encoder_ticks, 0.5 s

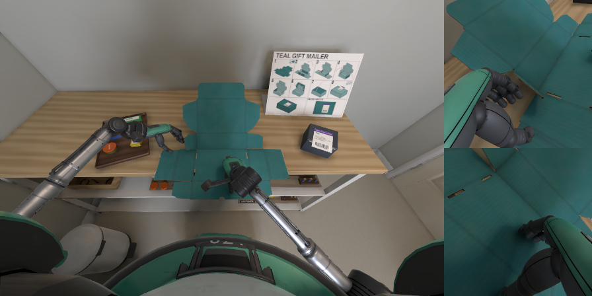R joints 0 16 -42 119 -11 -72 35, 363 -10 15, 3 2 -100, 97 22 4, 96, tips 15 -12 123, 21 106 124, 4 106 125, -13 107 122, -28 104 102. L joints 16 47 -20 94 85 -56 -26, 477 218 63, -8 -34 -94, -80 59 -15, 46, tips 15 -16 125, 21 -77 126, 4 -77 126, -12 -77 122, -28 -80 110. Torso joints 314. Base. Head 2 50. Camera 100 3 561, 60 3 -80, 4 -100 0
2050,2230,1566,3397,1919,1227,2441,96,15,-12,123,21,106,124,4,106,125,-13,107,122,-28,104,102,2229,2585,1824,3118,3010,1416,1749,46,15,-16,125,21,-77,126,4,-77,126,-12,-77,122,-28,-80,110,314,0,0,2048,2076,2617

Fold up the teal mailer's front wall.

2101,2263,1582,3400,2058,1222,2332,71,15,6,124,21,84,125,4,90,125,-12,89,122,-28,95,106,1871,2616,2034,3309,3232,1590,1410,45,15,-16,125,22,-77,126,4,-77,126,-12,-77,121,-28,-80,110,313,0,0,2048,2077,2617
